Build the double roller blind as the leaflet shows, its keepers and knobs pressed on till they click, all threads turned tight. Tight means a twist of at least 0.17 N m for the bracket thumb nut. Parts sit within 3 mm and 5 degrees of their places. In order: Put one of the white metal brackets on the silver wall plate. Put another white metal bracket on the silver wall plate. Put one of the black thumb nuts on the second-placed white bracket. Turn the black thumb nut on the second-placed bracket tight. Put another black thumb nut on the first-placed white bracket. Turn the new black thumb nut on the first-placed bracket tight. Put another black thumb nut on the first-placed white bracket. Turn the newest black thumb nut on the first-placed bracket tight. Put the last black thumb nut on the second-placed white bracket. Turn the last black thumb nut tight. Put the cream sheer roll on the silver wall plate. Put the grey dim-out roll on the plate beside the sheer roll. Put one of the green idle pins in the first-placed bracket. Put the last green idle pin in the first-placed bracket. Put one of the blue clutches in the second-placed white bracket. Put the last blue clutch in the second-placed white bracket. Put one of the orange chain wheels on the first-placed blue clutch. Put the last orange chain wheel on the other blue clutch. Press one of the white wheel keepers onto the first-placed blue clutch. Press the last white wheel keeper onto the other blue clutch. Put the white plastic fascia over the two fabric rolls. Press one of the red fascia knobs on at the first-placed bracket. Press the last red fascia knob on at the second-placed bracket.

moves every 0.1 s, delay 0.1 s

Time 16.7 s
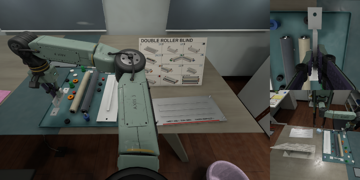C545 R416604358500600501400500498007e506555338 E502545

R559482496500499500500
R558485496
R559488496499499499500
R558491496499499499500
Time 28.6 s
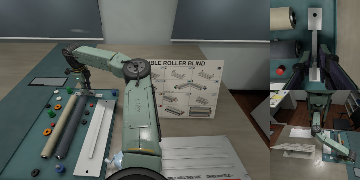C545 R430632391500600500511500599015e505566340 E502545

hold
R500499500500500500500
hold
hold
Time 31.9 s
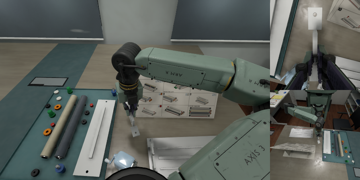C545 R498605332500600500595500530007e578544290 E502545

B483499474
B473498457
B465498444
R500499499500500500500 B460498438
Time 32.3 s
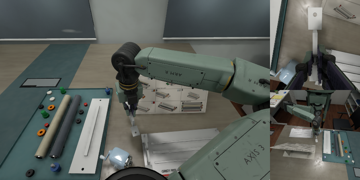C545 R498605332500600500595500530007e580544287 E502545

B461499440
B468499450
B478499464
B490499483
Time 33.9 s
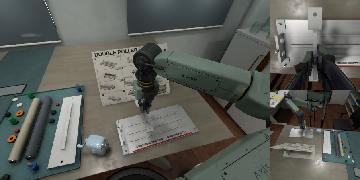C545 R517609340500600499595500530007e585551281 E502545

R551512522
R550511521
R549510521
R549511522
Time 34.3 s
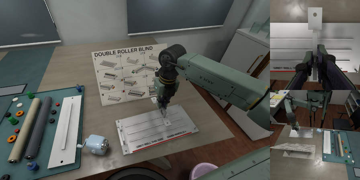C545 R538614349500600499595501530007e588557274 E502545

R548511522
R544510520
R535507515
R522504510
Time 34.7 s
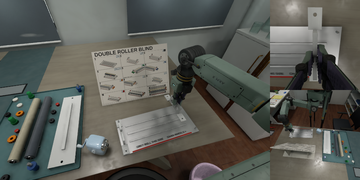C545 R557619357500600499595501530007e589560273 E502545

R511502505
hold
hold
hold
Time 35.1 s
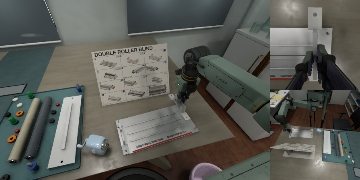C545 R559619359500600500595500530007e589561274 E502545

hold
hold
hold
R499499501
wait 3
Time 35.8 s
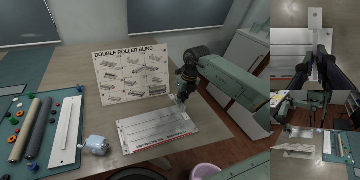C545 R559619359500600500595500530007e589561274 E502545

R510503493
R521506486
R527508482
R526510482
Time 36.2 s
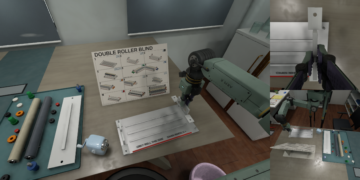C545 R566621354500600500595500530007e591562267 E502545

R518512488
R508513495499500499500
R501508499
R500503500
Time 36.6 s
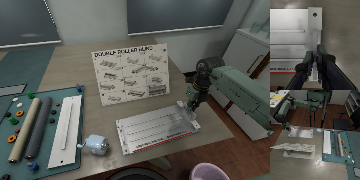C545 R571626351501600499595500530007e592564263 E502545

hold
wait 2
R500502500
R500504500
R500506500
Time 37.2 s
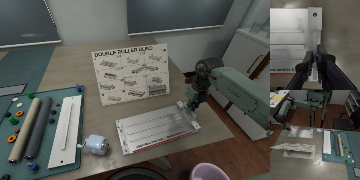C545 R571627351501600499595499530007e592565264 E502545

R500505500
R500505500
R499505500
R499506500
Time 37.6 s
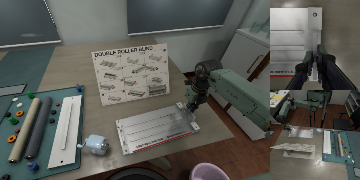C545 R571629351501600499595499530007e592566264 E502545

R500505500e501508499
R500505500e501508499
R500505500e501505498
R500503500e500500500
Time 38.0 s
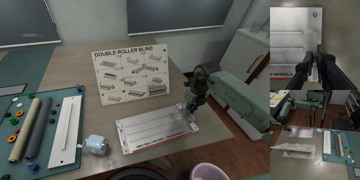C545 R571632351501600499595499530007e592568264 E502545

hold
hold
hold
hold
R502501501
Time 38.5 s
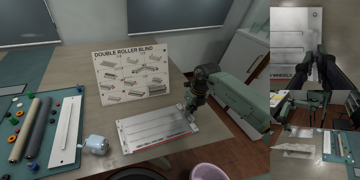C545 R571632351501600499595499530007e592568264 E502545

R505501501
R506501502500500500500
R508501502
R508501503
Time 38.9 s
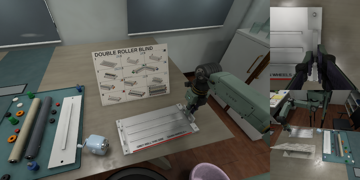C545 R572632351500600499595501530007e592568264 E502545

R509501503
R508501502
R508501502
R508501502
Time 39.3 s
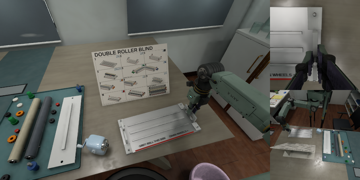C545 R575632352500600499595500530007e592568264 E502545

R508501502
R507501502
R507501502
R508500503
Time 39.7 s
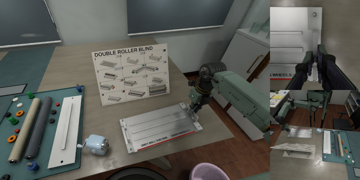C545 R577632353500600499595500530007e592568264 E502545

R508500502
R508500502
R507500502
R508500503
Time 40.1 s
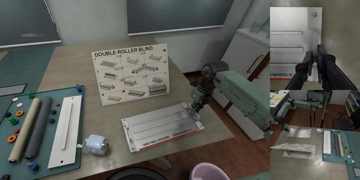C545 R580632354500600499595500530007e592568265 E502545

R507500502
R506500501
hold
hold
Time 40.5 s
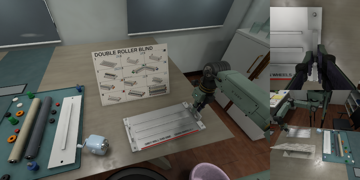C545 R581632354500600499595500530007e592568265 E502545

hold
R500500500500500500500
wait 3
R500500500500500500512
hold
hold
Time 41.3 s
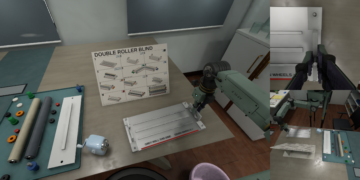C545 R581632354500600499595500530011e592568265 E502545

hold
hold
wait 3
R501500500
hold
